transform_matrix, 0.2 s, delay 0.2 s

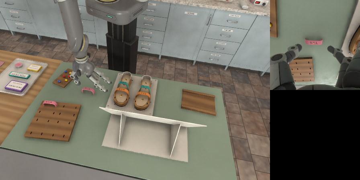R 424 102 84, 0 1 -100, -34 94 1, 81, tips 0 -54 176, 30 125 157, 0 51 178, -30 118 163. Base. Camera 919 664 847, -59 -30 -75, -51 86 6
matrix: -0.941 -0.339 -0.004 0.424 -0.339 0.941 0.010 0.102 0.000 0.011 -1.000 0.084; gripper: 0.081; thumb: 0.000 -0.054 0.176; index: 0.030 0.125 0.157; middle: 0.000 0.051 0.178; ring: -0.030 0.118 0.163
base: 0.000 0.000 0.000

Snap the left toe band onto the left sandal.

matrix: -0.941 -0.339 0.002 0.426 -0.339 0.941 0.003 0.096 -0.003 0.002 -1.000 0.074; thumb: 0.000 -0.053 0.176; middle: 0.000 0.050 0.178; ring: -0.030 0.121 0.160
